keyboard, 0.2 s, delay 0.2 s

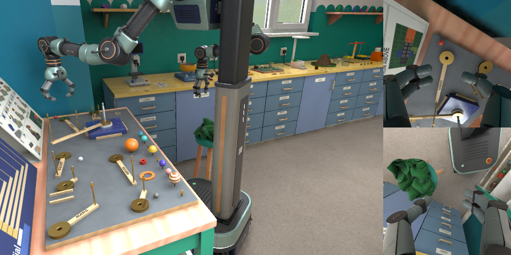R 65 431 1548, 2 100 3, -59 3 -80, 59, tips 0 -39 146, 12 38 146, -12 38 146. L -590 357 1167, 0 100 0, 65 -1 76, 50, tips 0 34 131, 12 -34 133, -12 -33 132. Base. Camera 477, 0 39 92, 100 -1 0

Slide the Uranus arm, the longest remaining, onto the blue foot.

L> f17 s1
